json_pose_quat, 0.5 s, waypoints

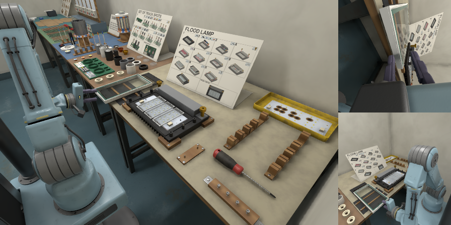R 273 329 27, 97 0 -26, 26 -1 97, 33. Base. Camera 99 -479 499, 48 63 -61, 78 -63 -3
{"arm": {"position": [0.273, 0.329, 0.027], "rotation": [0.429, 0.564, 0.559, 0.430], "gripper": 0.033}, "base": [0.000, 0.000, 0.000]}

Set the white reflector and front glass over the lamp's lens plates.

{"arm": {"position": [0.275, 0.331, 0.012], "rotation": [0.433, 0.561, 0.559, 0.430]}}
